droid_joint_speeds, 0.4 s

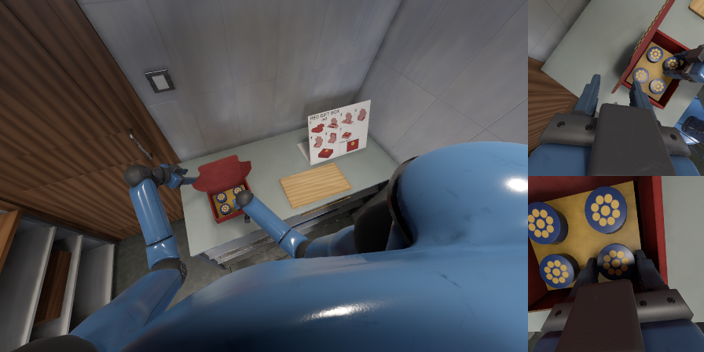R joints -25 2 87 -9 -69 24, 494 -56 38, 37 2 -93, 6 -100 0, 62. L joints 3 17 100 30 -94 -60, 601 137 247, 37 -47 -80, -88 -46 -13, 50. Torso joints 785. Base. Camera 95 -25 897, 50 -19 -84, -35 -94 0

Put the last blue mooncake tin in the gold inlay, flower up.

[0.00, -0.02, 0.15, 0.01, -0.13, -0.02, 0.29, 0.00, -0.03, -0.05, 0.00, 0.07, -0.04, 0.47, 0.000, 0.000, 0.000, 0.000]
